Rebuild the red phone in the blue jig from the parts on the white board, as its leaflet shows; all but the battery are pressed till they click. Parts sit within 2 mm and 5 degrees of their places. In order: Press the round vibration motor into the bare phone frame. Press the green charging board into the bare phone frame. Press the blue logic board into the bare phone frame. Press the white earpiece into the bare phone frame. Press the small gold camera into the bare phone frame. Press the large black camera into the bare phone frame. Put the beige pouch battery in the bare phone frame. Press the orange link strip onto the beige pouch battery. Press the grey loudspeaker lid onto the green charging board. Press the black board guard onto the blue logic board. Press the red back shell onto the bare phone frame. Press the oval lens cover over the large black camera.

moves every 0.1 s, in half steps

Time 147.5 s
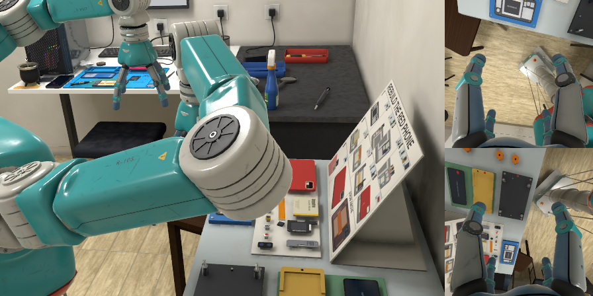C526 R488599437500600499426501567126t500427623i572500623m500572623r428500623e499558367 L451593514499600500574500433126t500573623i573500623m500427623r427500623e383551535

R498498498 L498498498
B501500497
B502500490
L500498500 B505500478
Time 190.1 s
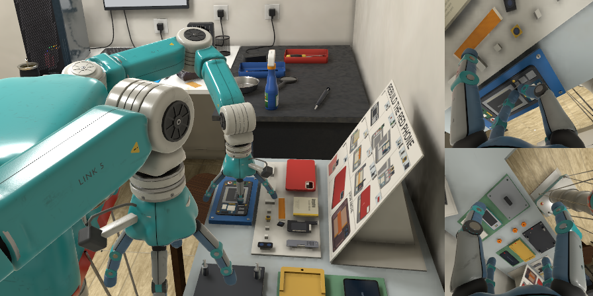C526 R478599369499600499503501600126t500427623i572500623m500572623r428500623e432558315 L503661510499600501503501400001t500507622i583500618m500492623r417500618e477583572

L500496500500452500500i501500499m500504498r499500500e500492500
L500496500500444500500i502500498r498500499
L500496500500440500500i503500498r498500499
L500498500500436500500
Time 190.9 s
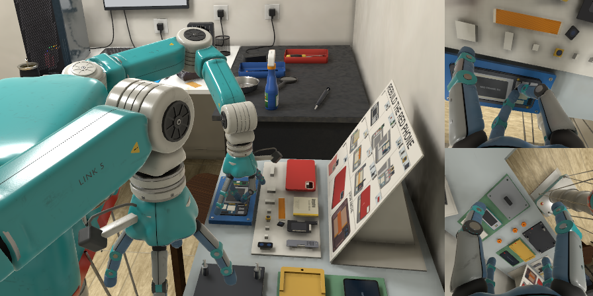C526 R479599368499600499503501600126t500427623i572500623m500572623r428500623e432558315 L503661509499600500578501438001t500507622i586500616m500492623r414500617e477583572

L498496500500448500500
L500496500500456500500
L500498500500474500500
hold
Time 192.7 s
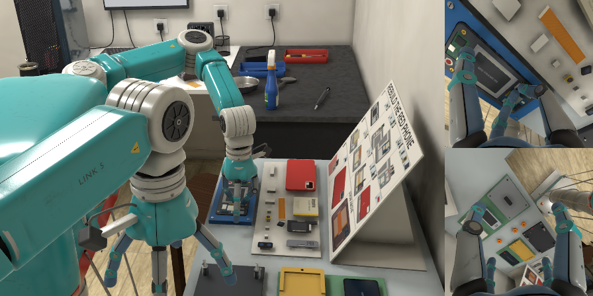C526 R479599368499600499503501600126t500427623i572500623m500572623r428500623e432558315 L503663509499600501599501485001t500507622i586500616m500492623r414500616e478585571

L500508500
L498510500t500497498i499500501m500505497
L500516500t500496498i499500501m500506496r502500501
L500520500t500495498i498500501m500508496r504500502
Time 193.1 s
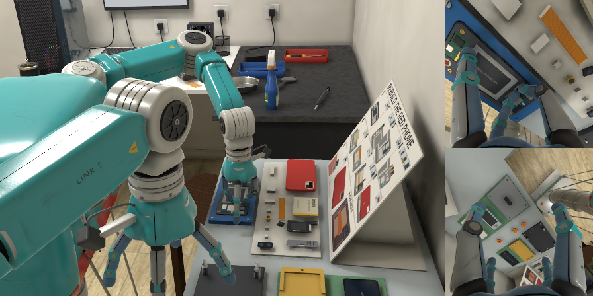C526 R478599368500600499503501600126t500427623i572500623m500572623r428500623e432558315 L503664509500600501599500485002t500507622i585500617m500492622r416500617e478585571

L498520500500500502500t500494497i499500501m500509495r505500503
L498520500t500494497i499500501m500511495r505500503
Lt500493496i498500501m500513494r505500503
Li500500499r504500502
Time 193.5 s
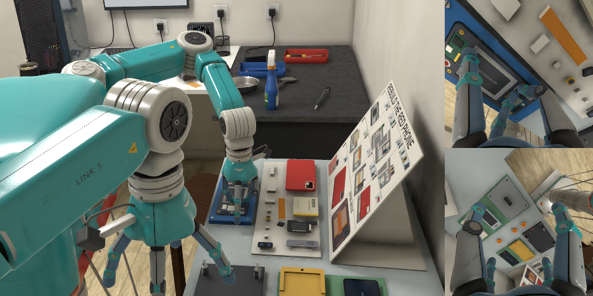C526 R478599368500600499503501600126t500427623i572500623m500572623r428500623e432558315 L503664509500600501599500485002t500506622i584500618m500491622r421500620e478585571

Li501500499m500512494
L498512500t500496498i505500497m500509496r496500498
L498502500t500502500i509500494m500501499r488500493
L498496500t500506501i509500493m500496501r485500490
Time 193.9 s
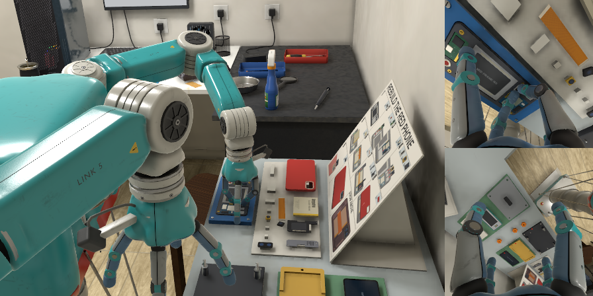C526 R478599368499600499503501600126t500427623i572500623m500572623r428500623e432558315 L503664509499600501599501485002t500507622i588500615m500491622r419500619e478585571

L498490500t500507502i506500495m500495502r486500490
L498482500t500508502m500495502
L498476500t500504501r494500495
L498476500t500501500m500499500
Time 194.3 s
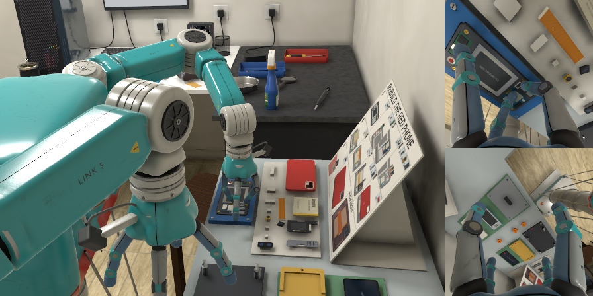C526 R478599368499600499503501600126t500427623i572500623m500572623r428500623e432558315 L503661509499600501599501485014t500514623i591500613m500487623r406500610e477584572

L498478500t500499500
hold
hold
hold
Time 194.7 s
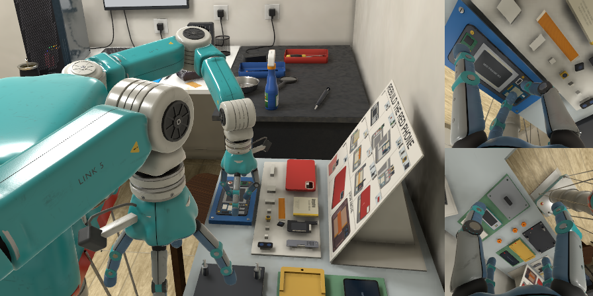C526 R478599368499600499503501600126t500427623i572500623m500572623r428500623e432558315 L503659509499600501599501485013t500513623i591500613m500487623r404500608e477583572

L515486487
L532474472
L553478450
L564494440e544502437
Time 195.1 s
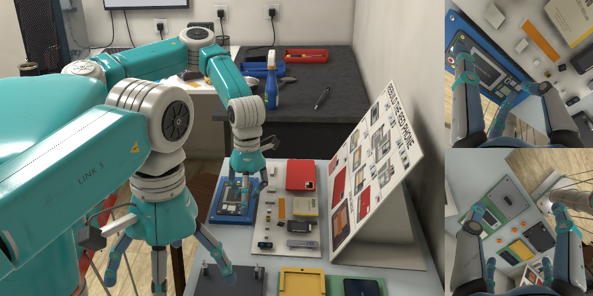C526 R478599369499600499503501600126t500427623i572500623m500572623r428500623e432558315 L510656504499600501599501485013t500513623i591500613m500487623r404500608e481582566

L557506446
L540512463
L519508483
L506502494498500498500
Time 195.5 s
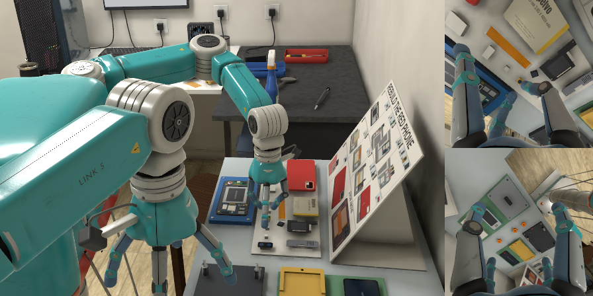C526 R479599368499600499503501600126t500427623i572500623m500572623r428500623e432558315 L519658495499600501599502485013t500513623i591500613m500487623r404500608e487584556

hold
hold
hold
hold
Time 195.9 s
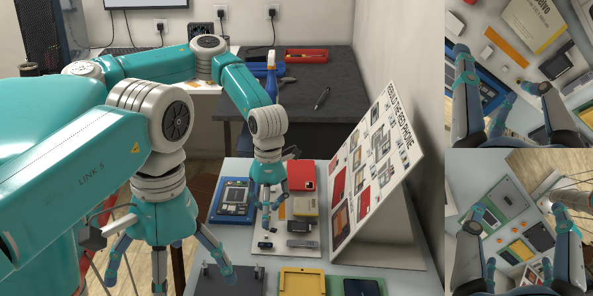C526 R479599368499600499503501600126t500427623i572500623m500572623r428500623e432558315 L519658495499600500599501485013t500513623i591500613m500487623r404500608e487584556

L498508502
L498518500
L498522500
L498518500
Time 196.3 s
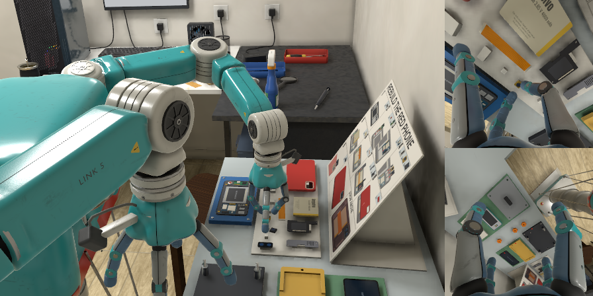C526 R479599369499600499503501600126t500427623i572500623m500572623r428500623e432558315 L519661495499600500599501485013t500513623i591500613m500487623r404500608e487586556

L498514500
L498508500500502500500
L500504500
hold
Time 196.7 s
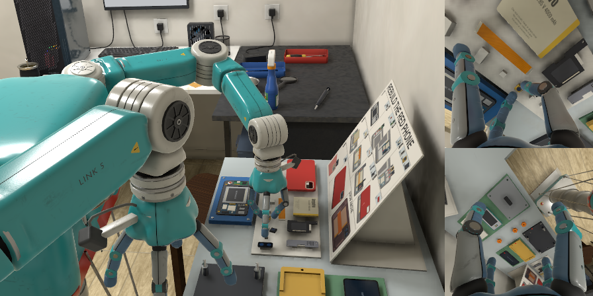C526 R479599368499600499503501600126t500427623i572500623m500572623r428500623e432558315 L519664495499600500599501484013t500513623i591500613m500487623r404500608e488588556

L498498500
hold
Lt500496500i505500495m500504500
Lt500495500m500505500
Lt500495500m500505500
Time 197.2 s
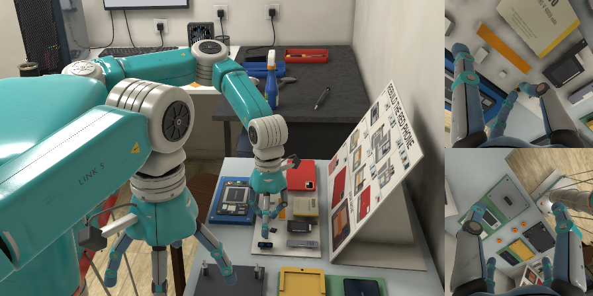C526 R479599368499600499503501600126t500427623i572500623m500572623r428500623e432558315 L519664495499600500599501484007t500510623i592500612m500489623r404500608e488588556

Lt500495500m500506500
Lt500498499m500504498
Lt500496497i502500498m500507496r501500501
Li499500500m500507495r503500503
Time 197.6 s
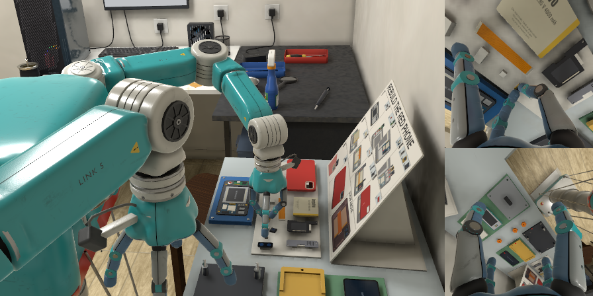C526 R478599368499600499503501600126t500427623i572500623m500572623r428500623e432558315 L519664495499600500599501484002t500508623i592500612m500492623r404500608e487588556

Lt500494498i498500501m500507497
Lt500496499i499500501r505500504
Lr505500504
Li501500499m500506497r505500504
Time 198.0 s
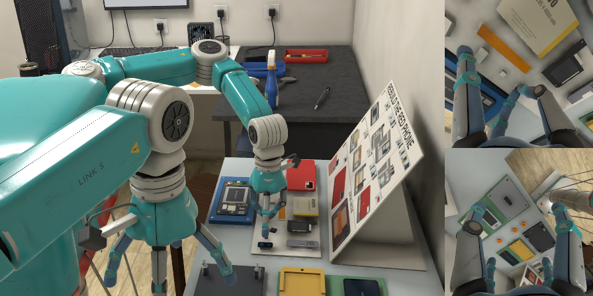C526 R478599368499600499503501600126t500427623i572500623m500572623r428500623e432558315 L519664495499600500599501484000t500506623i589500615m500494623r409500613e487588556

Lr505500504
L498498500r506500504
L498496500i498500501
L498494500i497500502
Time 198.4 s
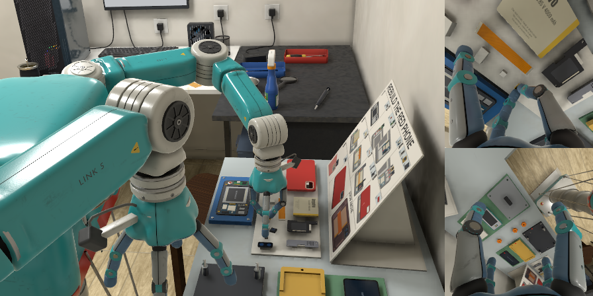C526 R479599368499600499503501600126t500427623i572500623m500572623r428500623e432558315 L519663495499600500599501484000t500506623i588500615m500494623r415500617e487588556

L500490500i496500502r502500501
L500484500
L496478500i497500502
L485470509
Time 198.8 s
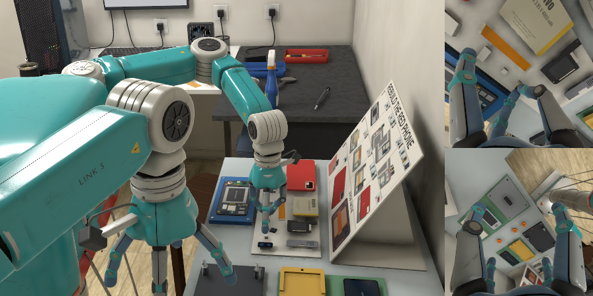C526 R479599368499600499503501600126t500427623i572500623m500572623r428500623e432558315 L518660495499600500599501484000t500506623i584500617m500494623r417500618e487586556

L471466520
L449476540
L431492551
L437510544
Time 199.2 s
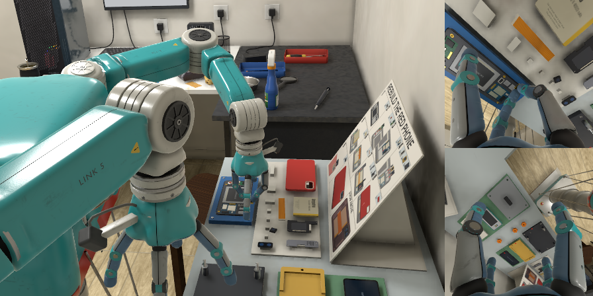C526 R478599369499600499503501600126t500427623i572500623m500572623r428500623e432558315 L507657504499600500599501484000t500506623i583500618m500494623r417500618e482582566

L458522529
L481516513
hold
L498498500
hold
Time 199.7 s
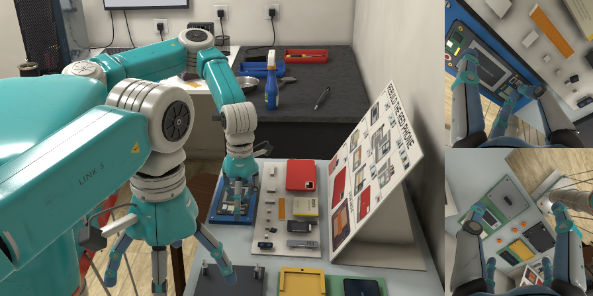C526 R479599369499600499503501600126t500427623i572500623m500572623r428500623e432558315 L504660506499600500599501484000t500506623i583500618m500494623r417500618e479583570

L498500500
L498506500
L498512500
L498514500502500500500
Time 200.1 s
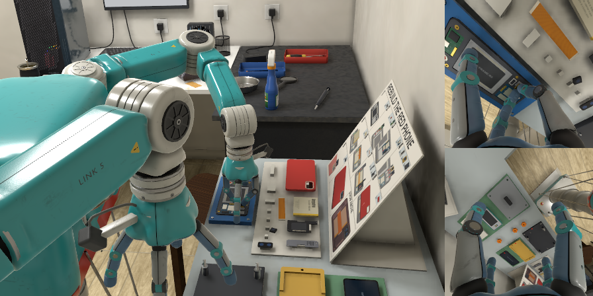C526 R479599369499600499503501600126t500427623i572500623m500572623r428500623e432558315 L503662506499600500599501484000t500506623i583500618m500494623r417500618e479584570

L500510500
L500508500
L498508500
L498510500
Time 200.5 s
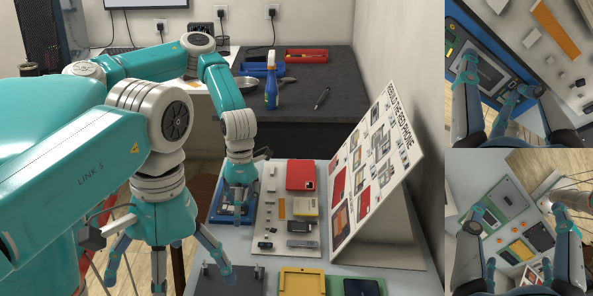C526 R478599368499600499503501600126t500427623i572500623m500572623r428500623e432558315 L503664506500600501599501484000t500506623i583500618m500493623r417500618e479586569

L498514500
hold
hold
L498506500
L498500500t500499499i503500498m500503498r497500498
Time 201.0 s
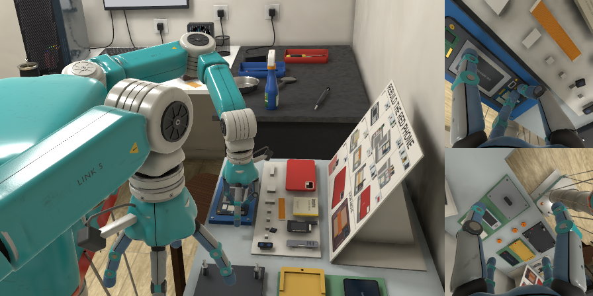C526 R478599368499600499503501600126t500427623i572500623m500572623r428500623e432558315 L504664506499600501599501484000t500506622i583500618m500493622r417500618e480586569

L498496500t500504500i509500494m500498500r492500495
L498490500t500507501i511500492m500494501r490500493
L498482500t500507501i510500493r491500493
L498476500i506500495m500495501r493500495
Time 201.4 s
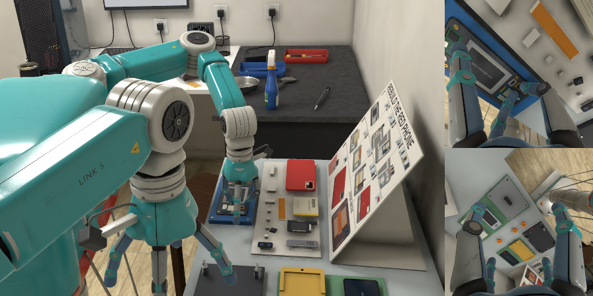C526 R479599368499600499503501600126t500427623i572500623m500572623r428500623e432558315 L503662506499600501599501484010t500512623i594500611m500489623r407500611e479585569

L498476500
L498478500
L498486500
Li501500499
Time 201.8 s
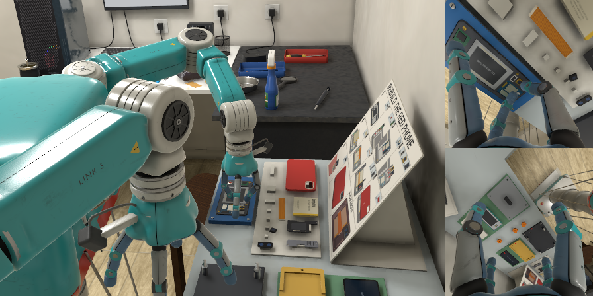C526 R479599368499600499503501600126t500427623i572500623m500572623r428500623e432558315 L503658506499600501599501484013t500513623i595500609m500487623r404500608e479583570

L500496500
hold
L500496498500498500500t500501500m500499500
L504492494500482500500i502500498e504494496
L509486487500466500500e507490489
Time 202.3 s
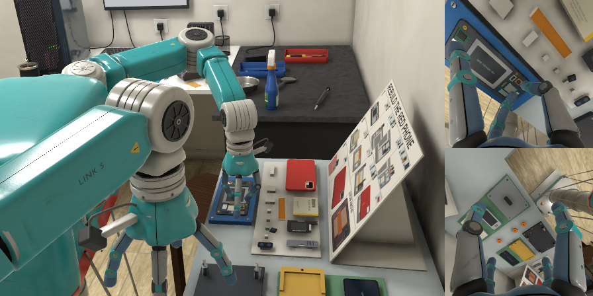C526 R479599369499600499503501600126t500427623i572500623m500572623r428500623e432558315 L504658506499600501599501489014t500514623i595500610m500487623r404500608e479582569

L518484475500452500500e516494477
R498498500 L528488466500444500500e524502466
L537490455500440500500e529504458
L539494451500436500500e531506450
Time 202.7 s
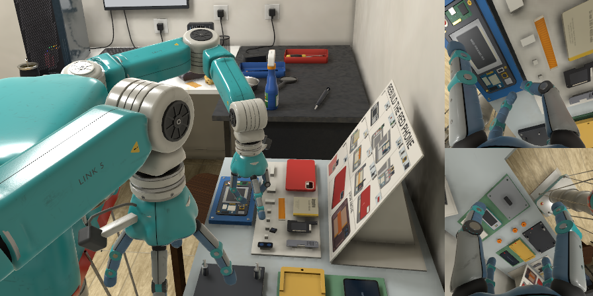C526 R478599369499600499503501600126t500427623i572500623m500572623r428500623e432558315 L510655499499600501596501528015t500514623i595500610m500486623r404500608e484582562

L541498449500434498500
L541502451500434498500
L535508458500438500500
L528514464500442500500
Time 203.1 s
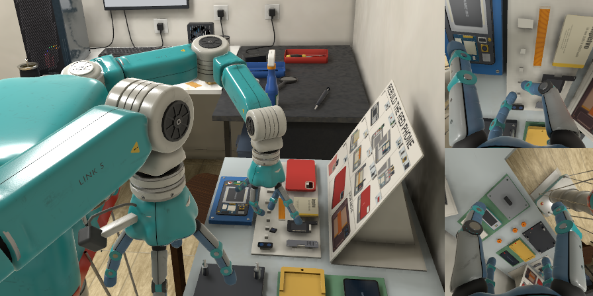C526 R478599369499600499503501600126t500427623i572500623m500572623r428500623e432558315 L518656489499600501572500569015t500514623i595500610m500486623r404500608e489584551

L518518477500448498500
L509518487500456498500
L502512496498474500500
hold
